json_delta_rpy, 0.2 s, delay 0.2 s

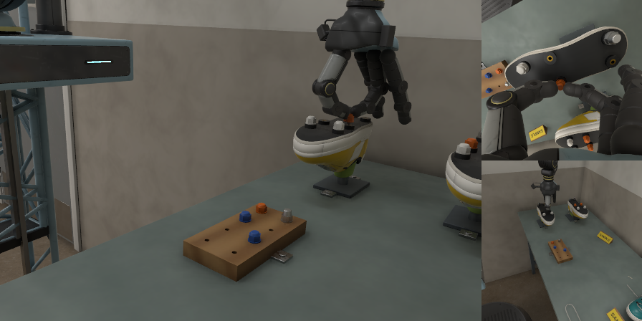R 594 346 958, 0 1 -100, 47 88 1, 7, tips 0 -18 158, 30 100 173, 0 13 160, -30 105 172. Camera 819 -349 1083, -52 80 -30, 83 55 6

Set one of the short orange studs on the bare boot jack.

{"arm": {"position": {"x": 0.4, "y": -0.1, "z": -1.2}, "grip": 0.00}}
